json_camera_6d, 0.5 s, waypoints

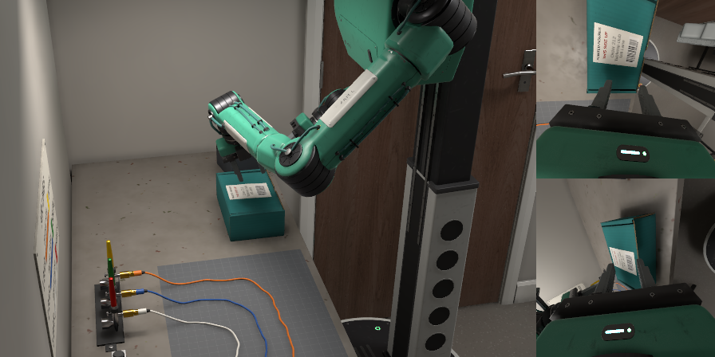R 45 -60 2127, -74 65 18, 64 59 49, 40. L -45 -17 2000, 26 73 63, 94 -35 1, 50. Base. Camera 1966, 1 -87 -49
{"right": {"position": [0.045, -0.060, 2.127], "rotation": [-0.214, -0.475, 0.853, 0.643, 0.589, 0.489], "gripper": 0.040}, "left": {"position": [-0.045, -0.017, 2.000], "rotation": [-0.232, -0.588, 0.775, 0.936, -0.352, 0.013], "gripper": 0.050}, "base": [0.000, 0.000, 0.000]}

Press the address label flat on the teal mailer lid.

{"right": {"position": [0.045, -0.060, 2.127], "rotation": [-0.214, -0.476, 0.853, 0.643, 0.589, 0.490], "gripper": 0.040}, "left": {"position": [-0.051, -0.011, 2.065], "rotation": [-0.232, -0.588, 0.775, 0.936, -0.353, 0.012], "gripper": 0.000}, "base": [0.000, 0.000, 0.000]}
